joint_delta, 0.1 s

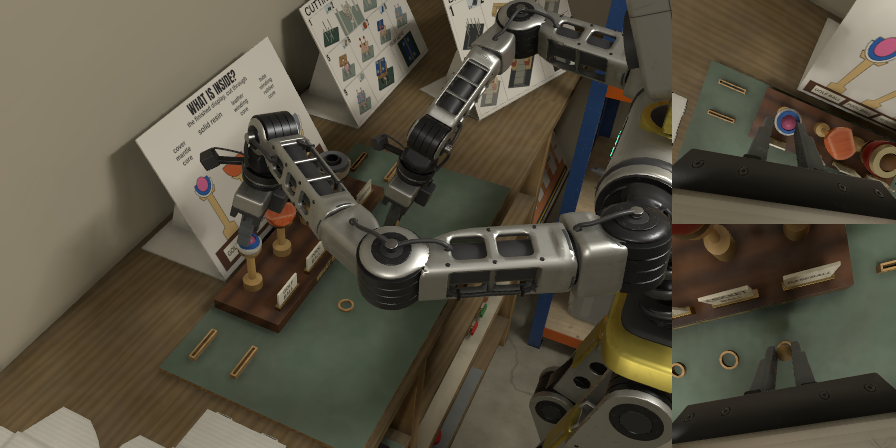R joints 93 14 -110 96 -105 68 87, 462 -14 58, 26 0 -96, 0 -100 0, 21. L joints 84 34 -75 68 71 -88 -138, 612 242 167, 26 4 -97, 17 -98 0, 30. Torso joints 455. Base. Camera 54 1018 992, 35 -68 -65, -89 -46 0

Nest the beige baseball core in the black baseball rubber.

R540514536481556533442496 L493576512589508481524540 B500500500
